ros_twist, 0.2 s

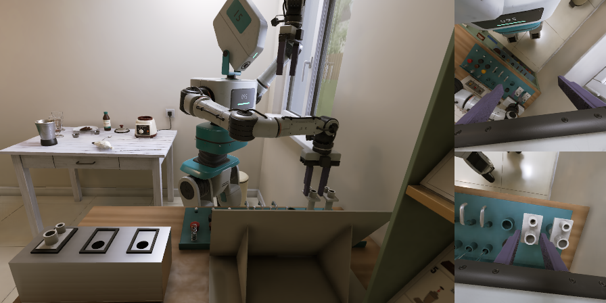R 544 -92 120, 0 0 -100, 76 65 0, 46. L 320 40 546, 0 0 -100, 0 100 0, 128. Base. Camera 720 -933 539, -54 78 -33, 81 59 5

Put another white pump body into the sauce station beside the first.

right_twist: {linear: {x: 0.001, y: -0.001, z: -0.013}, angular: {x: 0.00, y: 0.00, z: 0.00}}
right_gripper: {position: 0.046}
left_twist: {linear: {x: 0.000, y: 0.000, z: 0.000}, angular: {x: 0.00, y: 0.00, z: 0.00}}
left_gripper: {position: 0.128}
cmd_vel: {linear: {x: 0.000, y: 0.000}, angular: {z: 0.00}}
